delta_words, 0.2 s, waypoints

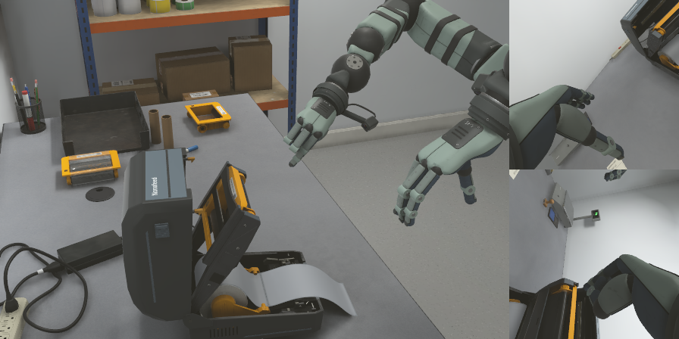R 60 492 920, -57 79 -20, -19 -37 -91, 0, tips 18 37 67, 15 39 104, 5 37 63, -8 33 56. L 225 413 654, 0 100 0, 96 0 29, 81, tips 13 10 103, 18 -89 104, 3 -89 105, -11 -90 102. Camera 844, -1 48 88, 100 1 0

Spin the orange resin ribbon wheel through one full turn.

R left 8 down 13 near 11 ccw 8 tipleft 6t500500500i500501501m500500501r500500500 L right 0
